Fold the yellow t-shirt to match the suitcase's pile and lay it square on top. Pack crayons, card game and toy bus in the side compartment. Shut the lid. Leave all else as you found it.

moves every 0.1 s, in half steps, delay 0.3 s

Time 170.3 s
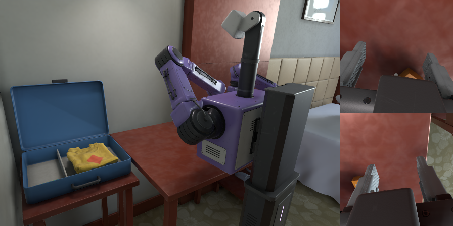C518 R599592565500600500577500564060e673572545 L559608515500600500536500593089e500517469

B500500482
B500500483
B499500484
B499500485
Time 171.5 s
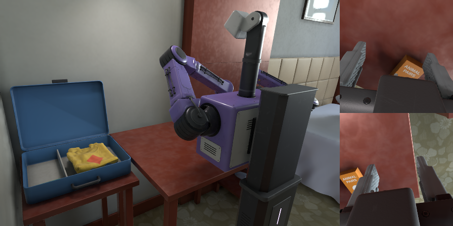C518 R615592561500600500585500553060e685572531 L568608518500600500548500588089e504517479

B500500497
hold
hold
hold
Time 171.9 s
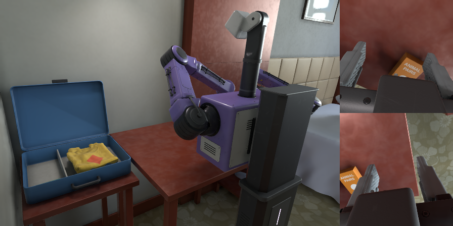C518 R617592560500600500586500552060e687572530 L570608517500600500550500587089e504517480

hold
hold
hold
hold
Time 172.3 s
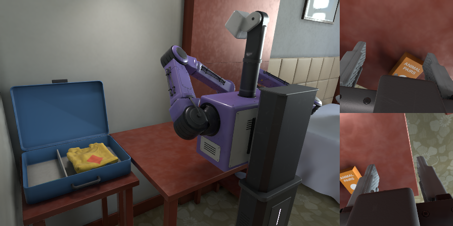C518 R617592560500600500586500552060e687572530 L570608518500600500550500587089e504517480

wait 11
Le493508505
Le484520512
Le476530518
R506498501500502500500 L510500499498504499500
R518498506500504500500 L526502499499510497500
R535496511500508500500 L549502499498518496500
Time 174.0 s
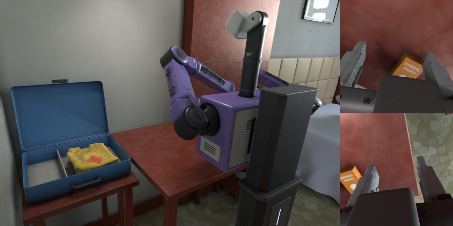C518 R617592560500600500586500552060e687572530 L570608517500600500550500587089e502519481

R551494516500512500500 L571504497496526495500
R561494519500514500500e516510465 L585506496496530495500
R566492522500514500500e518504462 L591508495495534493500
R566492522498514499500e519498460 L585520494497532494500e550548538
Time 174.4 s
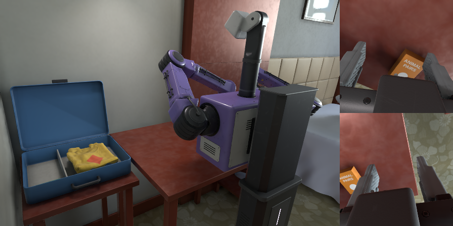C518 R620591561500600500587500550060e688574527 L574608517501600499555500584089e505522485

R566492522498514499500e518494462 L576534493497530494500e545556538
R561492519499514497500 L559546495498524496500e536560537
R551494516501512498500 L543548497498518496500e525560533
R535494511 L526538499499512497500e511550525
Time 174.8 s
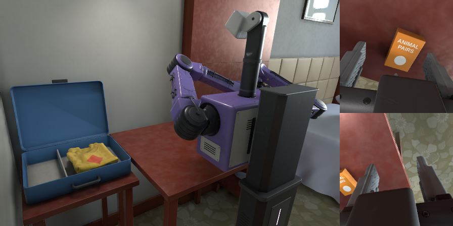C518 R630590565499600500590501543060e691575521 L588610517503600496569501572089e513529490

R519498507 L513524498e504530514
Le503514506
hold
hold
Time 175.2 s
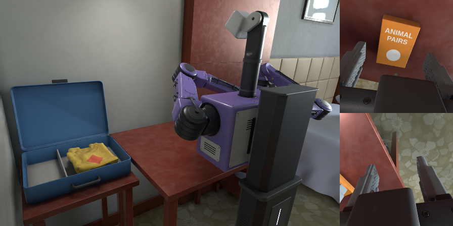C518 R638589567500600500593500537060e692575518 L595617516504600494576501565089e517537495

L500502500
L498510499
L498522499500502500500
L498536496e500520507
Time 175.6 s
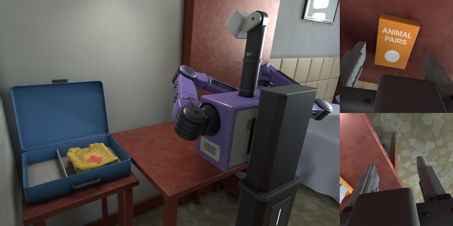C518 R639589568500600500593500537060e693575517 L596618516505600494576500565089e517537495

L498544496500504500500e497534512
L499544495e495538513
L498538496e495540513
L498526496e495528509
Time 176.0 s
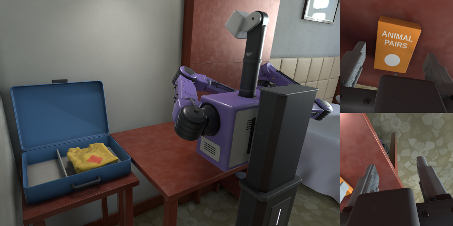C518 R639589568500600500593500537060e693575517 L595622516505600494577500564089e517540496

hold
hold
hold
hold
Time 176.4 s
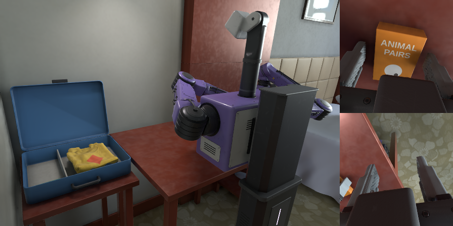C518 R639589568500600500593500537060e693575517 L595627515505600494578500563089e516545498

L500500500500502500494
hold
L500500500500500500494
hold
L500500500500500500494
